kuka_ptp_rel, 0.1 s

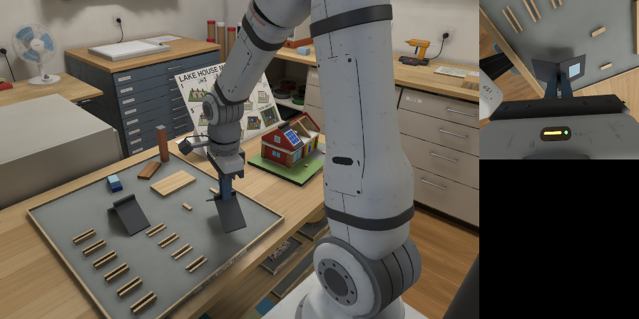R joints 8 13 131 0 37 -81, 433 -52 107, 0 0 -100, 96 -29 0, 7. Torso joints 552. Base. Camera -56 345 585, 63 -57 -52, -67 -74 1

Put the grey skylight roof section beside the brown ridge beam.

PTP_REL {A1 1.17, A2 -0.64, A3 -0.92, A4 0.07, A5 1.52, A6 2.81}
GRIP(0.0)
